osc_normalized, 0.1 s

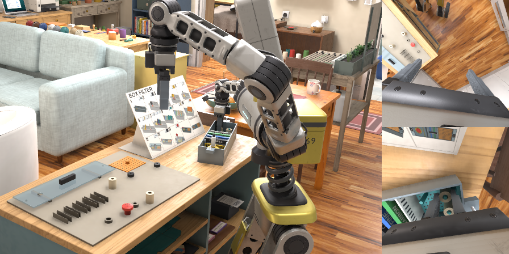R 41 -736 54, 0 0 -100, -36 -93 0, 27. L 392 242 511, 0 0 -100, 0 100 0, 110. Base. Camera 479 1409 878, -13 -93 -35, -99 12 5

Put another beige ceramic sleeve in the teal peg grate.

[0.000, 0.003, 0.000, 0.000, 0.000, 0.000, 0.24, 0.000, 0.000, 0.000, 0.000, 0.000, 0.000, -1.00, 0.000, 0.000, 0.000]
